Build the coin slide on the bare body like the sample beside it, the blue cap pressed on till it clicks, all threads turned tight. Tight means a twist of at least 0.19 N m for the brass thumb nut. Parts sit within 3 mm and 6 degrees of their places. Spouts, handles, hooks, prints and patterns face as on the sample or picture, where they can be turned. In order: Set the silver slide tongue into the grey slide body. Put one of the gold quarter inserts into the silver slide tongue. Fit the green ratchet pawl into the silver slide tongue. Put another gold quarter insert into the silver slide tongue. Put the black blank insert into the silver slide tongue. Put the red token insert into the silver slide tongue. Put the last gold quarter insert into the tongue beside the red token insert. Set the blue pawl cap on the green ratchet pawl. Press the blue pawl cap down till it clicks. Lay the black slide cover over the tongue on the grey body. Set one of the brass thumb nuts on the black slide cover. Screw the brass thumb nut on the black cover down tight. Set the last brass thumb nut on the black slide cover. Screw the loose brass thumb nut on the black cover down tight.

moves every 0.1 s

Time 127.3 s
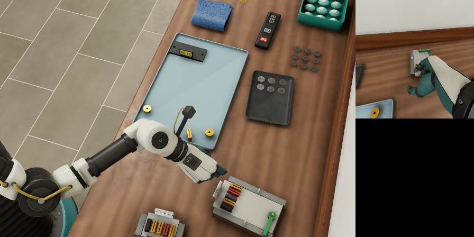C557 R523776393544582537565500424029t515516624i515577626m506544573r490540563l478540558e412748361

R477499540500520500500m500500501r500500502
R477499539500520500500r500500502
R477499539500519500500
R477502539500519500500r500500501
R478506539500520500500
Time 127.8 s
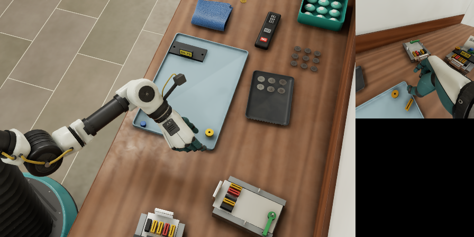C557 R512777413554582519534500406028t515517624i515577626m506543574r490540566l478540559e408752390

R480512536500518500500
R484520528500514500500
R488523518500509500500
R493514508500504500500
hold
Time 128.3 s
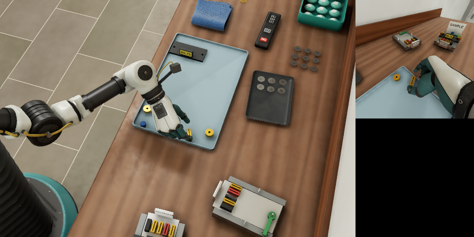C557 R505786425557582507512500401028t515517624i515577626m506543574r490540566l478540559e406747406

R499498499500500500500
hold
hold
R500501500
R500507499t500502501i500497500
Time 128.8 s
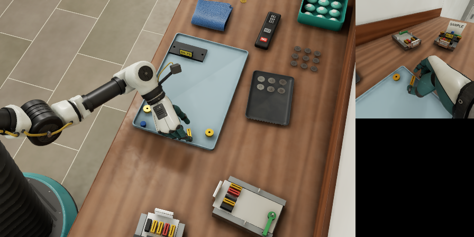C557 R505787425557582507512500401028t515517624i515577626m506543574r490540566l478540559e406747407

R500510498t500504501i500494500
R499510498t500505500
R499507499t500506500i500494500
Rt500506500i500494500
Rt500505500i500494500
